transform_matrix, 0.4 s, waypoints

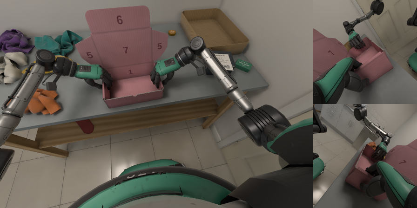R 483 -114 825, 0 23 -97, -2 97 23, 4, tips 16 35 123, 25 53 125, 4 54 125, -12 58 120, -28 58 109. L 516 127 817, -1 -26 -97, 0 97 -26, 3, tips 14 -38 123, 21 -56 124, 6 -57 123, -12 -57 121, -27 -60 108. Base. Camera 121 -15 1286, 49 -12 -86, -20 -98 2
right matrix: -1.000 -0.019 -0.003 0.483 -0.019 0.974 0.225 -0.114 -0.001 0.225 -0.974 0.825; gripper: 0.004; thumb: 0.016 0.035 0.123; index: 0.025 0.053 0.125; middle: 0.004 0.054 0.125; ring: -0.012 0.058 0.120; little: -0.028 0.058 0.109
left matrix: -1.000 0.000 -0.011 0.516 0.003 0.967 -0.255 0.127 0.011 -0.255 -0.967 0.817; gripper: 0.003; thumb: 0.014 -0.038 0.123; index: 0.021 -0.056 0.124; middle: 0.006 -0.057 0.123; ring: -0.012 -0.057 0.121; little: -0.027 -0.060 0.108
base: 0.000 0.000 0.000

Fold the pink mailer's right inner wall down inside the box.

right matrix: -1.000 -0.001 -0.006 0.476 -0.003 0.938 0.346 -0.114 0.006 0.346 -0.938 0.811; gripper: 0.000; thumb: 0.017 0.052 0.117; index: 0.020 0.042 0.120; middle: 0.005 0.045 0.120; little: -0.026 0.055 0.108
left matrix: -1.000 -0.003 -0.001 0.517 -0.003 0.937 -0.349 0.129 0.002 -0.349 -0.937 0.811; gripper: 0.000; thumb: 0.016 -0.067 0.109; index: 0.020 -0.033 0.111; middle: 0.005 -0.046 0.118; ring: -0.012 -0.051 0.119; little: -0.028 -0.060 0.109
